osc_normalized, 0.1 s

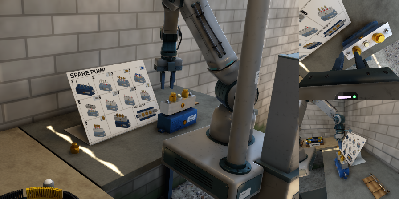R 431 -25 198, 1 -1 -100, -38 -93 1, 30. Base. Camera -537 845 587, 74 -59 -33, -61 -79 4

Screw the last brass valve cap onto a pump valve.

[0.004, 0.144, -0.042, 0.000, 0.001, 0.269, 0.45, 0.000, 0.000, 0.000]
